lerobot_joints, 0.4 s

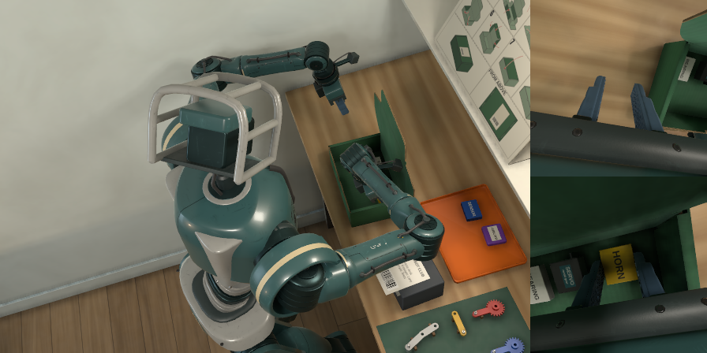R joints 71 5 -98 90 52 -88 110, 440 30 22, 32 -13 -94, -36 -93 0, 39. L joints 52 58 -51 104 72 -86 18, 488 294 122, 21 -13 -97, -34 -94 5, 35. Torso joints 399. Base. Camera -161 -821 1591, 19 57 -80, 85 -50 -16
{"right_j1.pos": 71.0, "right_j2.pos": 5.3, "right_j3.pos": -97.8, "right_j4.pos": 90.3, "right_j5.pos": 51.7, "right_j6.pos": -88.1, "right_j7.pos": 110.5, "right_grip.pos": 35, "left_j1.pos": 52.3, "left_j2.pos": 58.5, "left_j3.pos": -50.6, "left_j4.pos": 103.9, "left_j5.pos": 71.5, "left_j6.pos": -85.5, "left_j7.pos": 17.6, "left_grip.pos": 32, "t1.pos": 399.1, "forward.pos": 0.0, "left.pos": 0.0, "turn_left.pos": 0.0}

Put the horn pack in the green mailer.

{"right_j1.pos": 71.0, "right_j2.pos": 5.3, "right_j3.pos": -97.8, "right_j4.pos": 90.3, "right_j5.pos": 51.7, "right_j6.pos": -88.1, "right_j7.pos": 110.5, "right_grip.pos": 49, "left_j1.pos": 52.4, "left_j2.pos": 58.5, "left_j3.pos": -50.6, "left_j4.pos": 103.9, "left_j5.pos": 71.5, "left_j6.pos": -85.5, "left_j7.pos": 17.6, "left_grip.pos": 32, "t1.pos": 399.1, "forward.pos": 0.0, "left.pos": 0.0, "turn_left.pos": 0.0}
